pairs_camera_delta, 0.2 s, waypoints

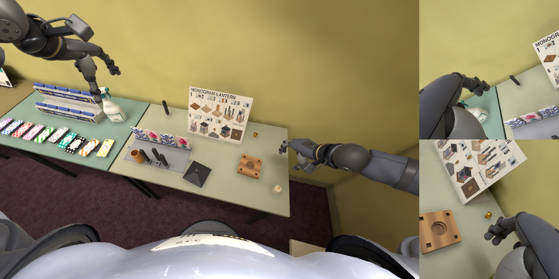R 309 76 618, 0 55 83, -34 -79 52, 61, tips 15 9 124, 24 85 126, 6 85 125, -10 40 67, -21 39 60. L -282 -153 435, 0 55 83, -4 83 -55, 96, tips 15 12 123, 23 -106 124, 6 -106 125, -10 -41 66, -21 -39 60. Base. Camera 756, 0 -55 -84

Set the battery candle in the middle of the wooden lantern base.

R: position x=+3 y=+46 z=+23 rotation rx=+0.0 ry=-1.9 rz=-2.9 grip=+1 thumb thumb_x=+0 thumb_y=+0 thumb_z=+0 index index_x=+0 index_y=+1 index_z=+0 middle middle_x=+0 middle_y=+0 middle_z=+0 little little_x=+0 little_y=+0 little_z=+0 | L: position x=+0 y=+0 z=+0 thumb thumb_x=+0 thumb_y=+0 thumb_z=+0 index index_x=+0 index_y=+0 index_z=+0 middle middle_x=+0 middle_y=+0 middle_z=+0 ring ring_x=+0 ring_y=+0 ring_z=+0 little little_x=+0 little_y=+0 little_z=+0
